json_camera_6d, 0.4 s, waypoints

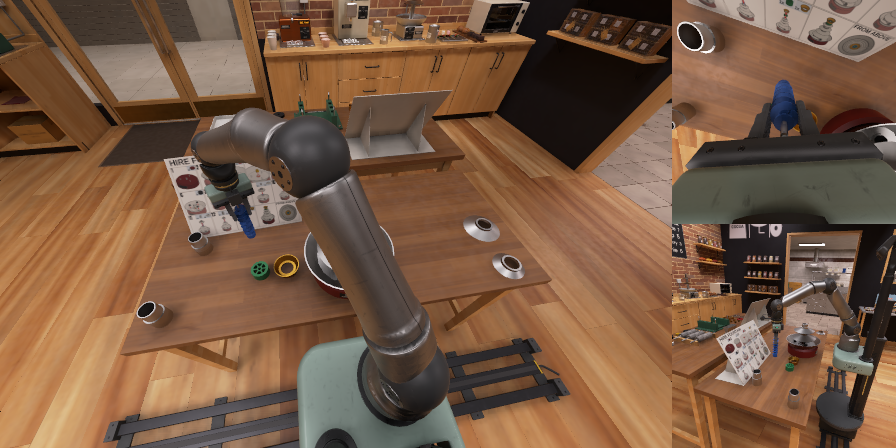R -291 -32 690, -1 63 77, 83 -43 36, 34. Base. Camera 710, 0 -64 -77
{"arm": {"position": [-0.291, -0.032, 0.690], "rotation": [-0.557, -0.645, 0.522, 0.830, -0.428, 0.357], "gripper": 0.034}, "base": [0.000, 0.000, 0.000]}

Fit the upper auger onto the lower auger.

{"arm": {"position": [-0.180, -0.075, 0.601], "rotation": [-0.597, -0.620, 0.510, 0.803, -0.462, 0.377], "gripper": 0.000}, "base": [0.000, 0.000, 0.000]}
